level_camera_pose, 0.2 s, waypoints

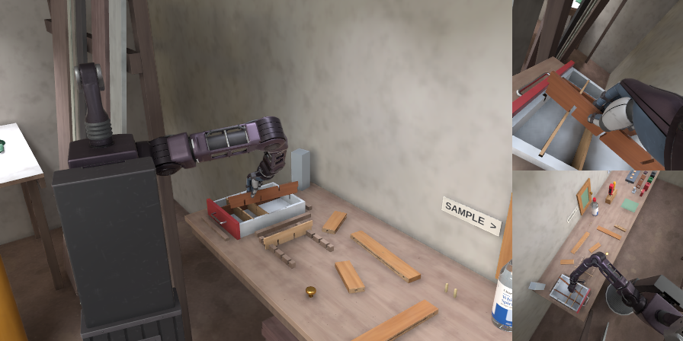R -52 813 1590, -14 99 1, -51 -8 86, 0, tips 14 36 104, 19 49 106, 3 47 105, -8 32 49, -18 34 44. Base. Camera 1796, -2 41 91, 100 5 0
R487703648486599501449492586000t500500500i500500500m500500500r500500500l500500500 B500500500

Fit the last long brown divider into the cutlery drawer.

R485706651486599500440492579000t503528484i498486494m501486492
